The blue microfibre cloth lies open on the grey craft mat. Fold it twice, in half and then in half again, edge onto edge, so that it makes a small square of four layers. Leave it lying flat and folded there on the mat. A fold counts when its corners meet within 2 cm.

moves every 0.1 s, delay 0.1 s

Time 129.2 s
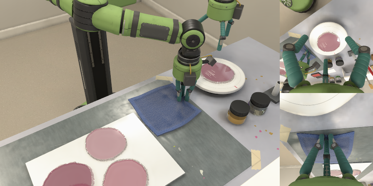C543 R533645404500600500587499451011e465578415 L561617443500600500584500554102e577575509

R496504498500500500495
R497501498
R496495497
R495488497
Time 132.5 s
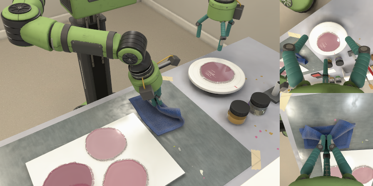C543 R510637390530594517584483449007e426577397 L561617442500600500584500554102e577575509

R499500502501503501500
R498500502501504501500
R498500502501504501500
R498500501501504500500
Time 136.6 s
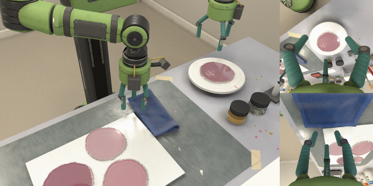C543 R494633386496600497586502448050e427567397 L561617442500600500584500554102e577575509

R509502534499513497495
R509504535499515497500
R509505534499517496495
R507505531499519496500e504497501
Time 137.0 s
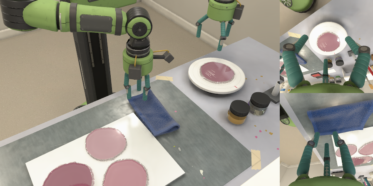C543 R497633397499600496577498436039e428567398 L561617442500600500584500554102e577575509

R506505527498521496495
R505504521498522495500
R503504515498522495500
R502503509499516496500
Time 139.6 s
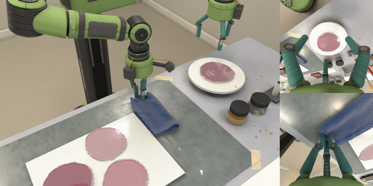C543 R499645406504600492546491412012e430571398 L561617443500600500584500554102e577575509

R502503495500500500494
R501500497
R501495496
R502488494501500501500
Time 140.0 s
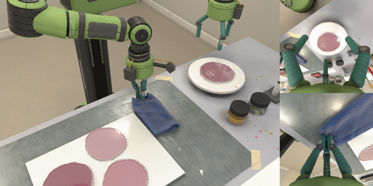C543 R499645405504600492546491412007e430572398 L561617443500600500584500554102e577575509

R503482493
R504478494502500501500
R504480495502499501500
R503484496502499501500
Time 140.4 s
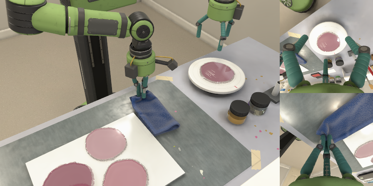C543 R500639403503600494546493411007e430569398 L561617442500600500584500554102e577575509

R502490497502500501500
hold
hold
hold
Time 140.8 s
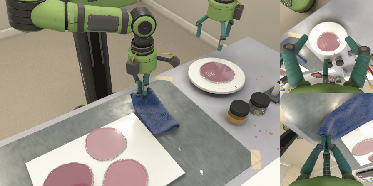C543 R500636402502600496546495411007e431568398 L561617442500600500584500554102e577575509

R500500500
hold
R501498497501500500500
R503493494503500501500
R506487488504500502500
R510482481
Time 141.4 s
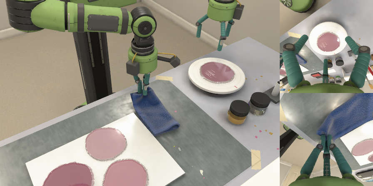C543 R501635401502600497546496411007e431568398 L561617442500600500584500554102e577575509

R513482475502500502500
R516485471
R517492469
R516501469
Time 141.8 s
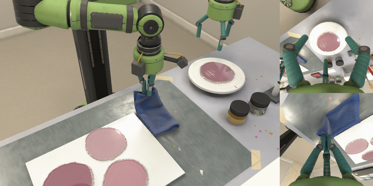C543 R505630394500600500546500411007e435566399 L561617442500600500584500554102e577575509

R515509471
R514516474
R511518479
R508518485
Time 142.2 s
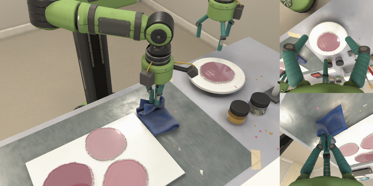C543 R510632383499600500546501411007e444570402 L561617442500600500584500554102e577575509

R505513490
hold
R501503498
hold
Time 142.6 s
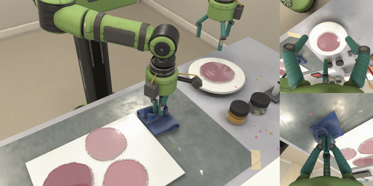C543 R512636380499600500546500411007e446572403 L561617442500600500584500554102e577575509

hold
hold
R502500498500498500500
R505500495501495500500
R510500492501494500500
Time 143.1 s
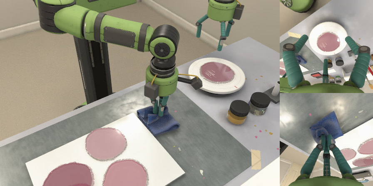C543 R512636380499600500546500411007e447572403 L561617442500600500584500554102e577575509

R513500490500493500500
R513500490500493500500
R510500492500493500500
R506500495
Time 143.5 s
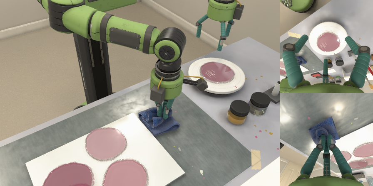C543 R515636377499600500553501415007e453573406 L561617442500600500584500554102e577575509

hold
hold
hold
hold
hold
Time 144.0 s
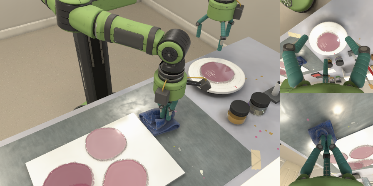C543 R517636376499600500556501417007e456574408 L561617442500600500584500554102e577575509

hold
R499500501
R499501502
R499501503
R499501503500500500520
R499500502500503500500
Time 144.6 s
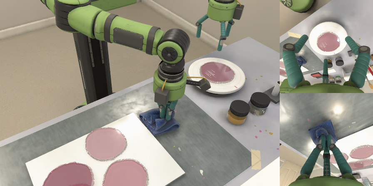C543 R517637376499600500556501417007e455574408 L561617442500600500584500554102e577575509

R499499501500506500540
R500499500500509500528
R500500499500509500500
R501501498499507499500
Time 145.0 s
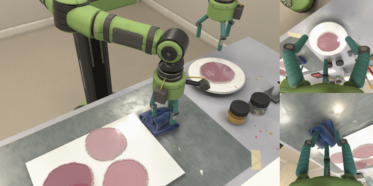C543 R516637377499600500552501414055e454574407 L561617442500600500584500554102e577575509

R502502497
R502503495
R503504494499500499500
R504504493498500498500
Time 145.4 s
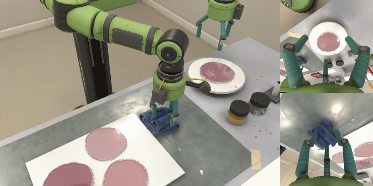C543 R517637376500600500546499411055e454574407 L561617442500600500584500554102e577575509

R505503492497500498500
R505502490496500497500
R505501489495500496500
R506501488495500496500
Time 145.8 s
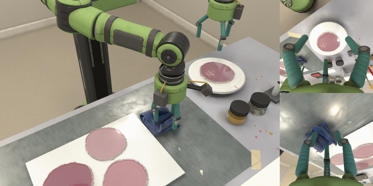C543 R518638373502600497546496412055e455575408 L561617442500600500584500554102e577575509

R506500488495500496500
R506500488495500496500
R506498489495500496500
R504495492
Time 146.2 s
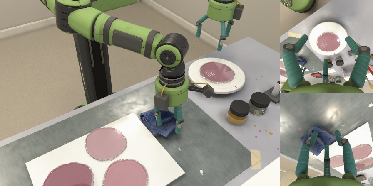C543 R520638370507599491546489412055e455575408 L561617442500600500584500554102e577575509

R502491496499500499500
R499488501501500501500
R498487505502500502500
R496490508503500503500
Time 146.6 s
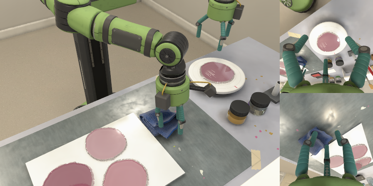C543 R521636368509599489546486412055e455574408 L561617442500600500584500554102e577575509

R495494510503500503500
R495501510503500503500
R495506509503500503500
R497511506
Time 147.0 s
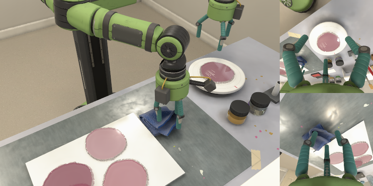C543 R520633371506600492546490412055e455572408 L561617442500600500584500554102e577575509

R499515503
R500516500
R501516498499500500500
R501514497498500499500
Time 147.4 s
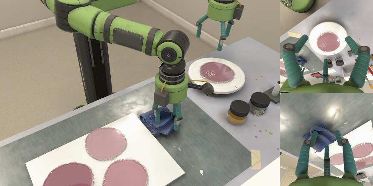C543 R519638372504600494546493412055e455574408 L561617442500600500584500554102e577575509

R502511497498500498500
hold
hold
R501499499
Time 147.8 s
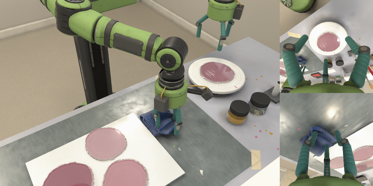C543 R519641371505600492546491412055e455576408 L561617442500600500584500554102e577575509

R501496499501500501500
R500490500502500502500
R498484502502500502500
R494478506502500502500
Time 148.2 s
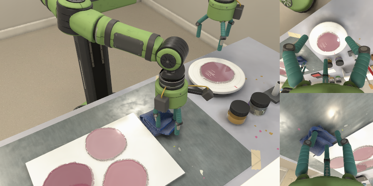C543 R520640371504600493546492412055e456576408 L561617442500600500584500554102e577575509

R488474511502500502500
R480470519502500502500
R472468526502500502500e458472481
R466466533e451470481
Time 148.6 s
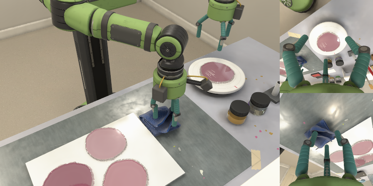C543 R517633374502600495546495412055e452571406 L561617442500600500584500554102e577575509

R460466538502500502500
R457467542503500502500
R456469542
R459472540503500501500
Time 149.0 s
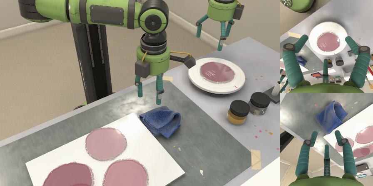C543 R505622385501600496547496412055e436562400 L561617442500600500584500554102e577575509

R463476535
R471482528503500501500
R479487520
R488493512
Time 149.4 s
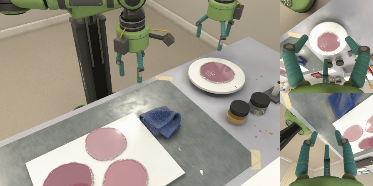C543 R492613398501600499547499412055e421556398 L561617442500600500584500554102e577575509

hold
hold
hold
hold
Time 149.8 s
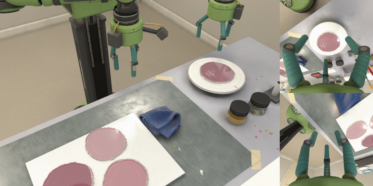C543 R490611400500600500547500412055e420556398 L561617442500600500584500554102e577575509

R503501497499507497496
R507502493497514495492
R513505485496519492500
R518507478496520492496
R525510469496519492500
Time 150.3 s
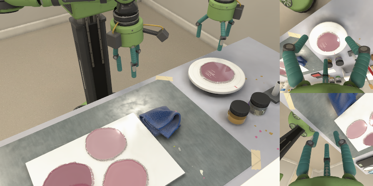C543 R491612398504600497536496407047e419556398 L561617442500600500584500554102e577575509

R530512464496518492496
R534515459496517492500
R536517457496516492496
R536518455497515493500
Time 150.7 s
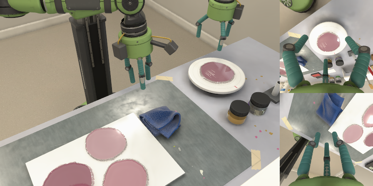C543 R500616387512599492515490402038e424559398 L561617442500600500584500554102e577575509

R536520456497514493496
R534522458498512494500
R532523462498511494500
R527524467498510495500
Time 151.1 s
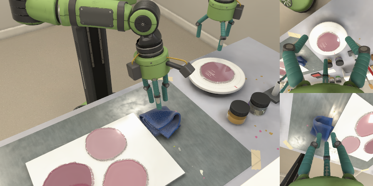C543 R512622373517598487498487401030e434565399 L561617442500600500584500554102e577575509

R522525472498510495500
R517525478498508495500
R512525484499507496500
R508525489
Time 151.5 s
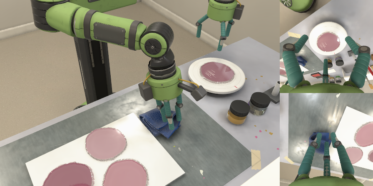C543 R520630363521596483486486402030e444571402 L561617442500600500584500554102e577575509

R506523493
R503522496
R502520499
R500517501
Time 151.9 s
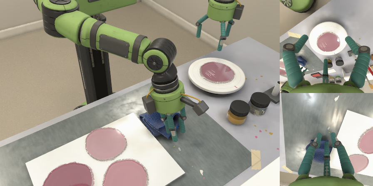C543 R522639360522596482482486403030e448577404 L561617442500600500584500554102e577575509

R499514502
R498510502
R498507502
R499504501
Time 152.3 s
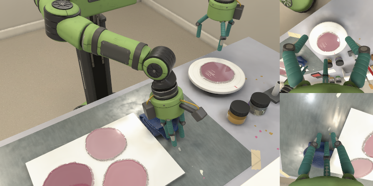C543 R522643361522596482482486403030e448578404 L561617442500600500584500554102e577575509

hold
hold
R499502500
R498501500
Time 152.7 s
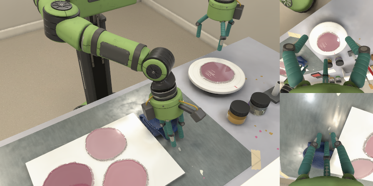C543 R521643361522596482482486403030e448579404 L561617442500600500584500554102e577575509

R495501500
R493501499
R491501498
R490501498
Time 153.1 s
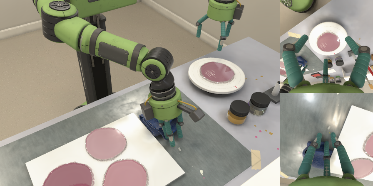C543 R520643361522596482482486403029e445578403 L561617442500600500584500554102e577575509

R490501498
R490501499
R492501499
R494501499
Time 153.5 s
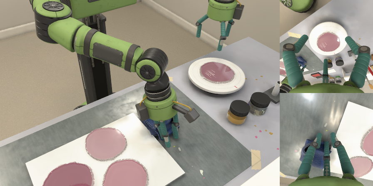C543 R517643361522596482482486403029e443578402 L561617442500600500584500554102e577575509

hold
hold
hold
hold
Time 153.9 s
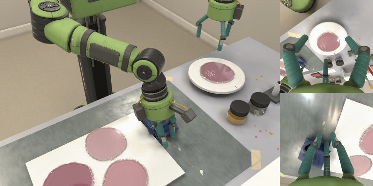C543 R516643360522596482482486403029e441578401 L561617442500600500584500554102e577575509

R501500500
R502500501
R505501501
R507501502
R510501503
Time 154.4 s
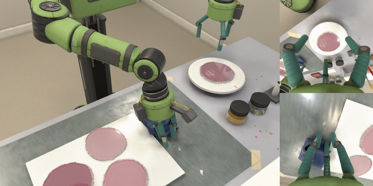C543 R516643360522596482482486403030e442578401 L561617442500600500584500554102e577575509

R511501504
R511501504
R511501503
R508501502
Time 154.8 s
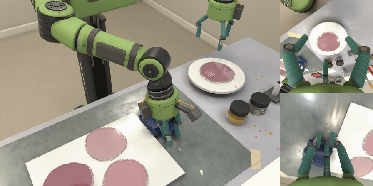C543 R520643362522596482482486403030e445578402 L561617442500600500584500554102e577575509

R507501502
hold
hold
hold
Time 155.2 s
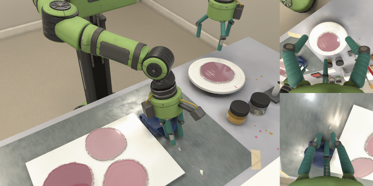C543 R521643362522596482482486403030e447578404 L561617442500600500584500554102e577575509

hold
R501496499
R501490499
R501481500500500501500
R500474501501500502500
R497471503503500503500
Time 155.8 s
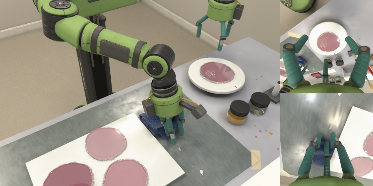C543 R522641362522596482482486403030e447577403 L561617442500600500584500554102e577575509

R495472506505500505500
R491477509507500507500
R487483513508500508500
R483490515510500509500
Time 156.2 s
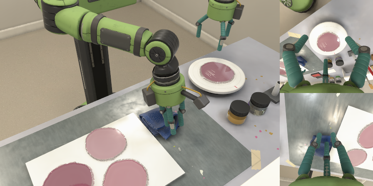C543 R520631364516598488483490402030e449572404 L561617442500600500584500554102e577575509

R481497517511500510503
R481503516510500510500
R483508516509499508500
R487512512507499505500
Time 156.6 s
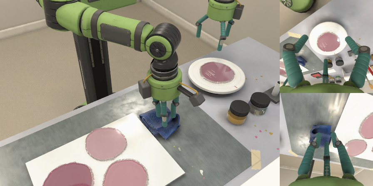C543 R515630369507600497483499401033e450571405 L561617442500600500584500554102e577575509

R490514508505500503500
R494516504
R498517502502500501500
R500517500
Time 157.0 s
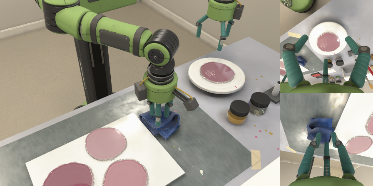C543 R511634372502600504484504401033e449573404 L561617442500600500584500554102e577575509

R501516500
R501514499
R500512500
R500509500
